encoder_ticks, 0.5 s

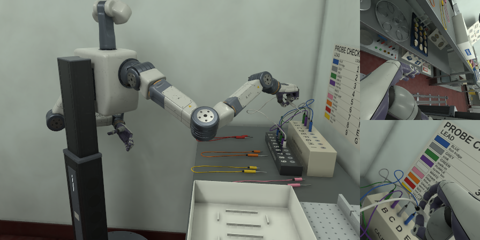R joints 9 65 13 95 45 -50 23, 589 -602 236, 46 -13 -88, 82 -30 48, 0, tips 17 35 105, 20 57 108, 7 45 63, -10 43 56, -22 42 51. L joints -35 16 -11 125 79 -93 18, 98 27 14, -83 -56 -4, -51 73 46, 96, tips 15 12 123, 21 -106 124, 4 -106 125, -13 -107 122, -28 -104 102. Torso joints 770. Base. Camera -656 -1246 591, 64 70 -31, 74 -67 1
2149,2790,2201,3131,2556,1475,2311,0,17,35,105,20,57,108,7,45,63,-10,43,56,-22,42,51,1655,2232,1918,3467,2943,993,2249,96,15,12,123,21,-106,124,4,-106,125,-13,-107,122,-28,-104,102,770,0,0,2048

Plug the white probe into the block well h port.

2151,2697,2370,3075,2453,1374,2567,0,21,53,95,22,39,95,7,45,63,-10,43,56,-22,42,51,1655,2232,1918,3467,2944,993,2249,96,15,12,123,21,-106,124,4,-106,125,-13,-107,122,-28,-104,102,770,0,0,2048
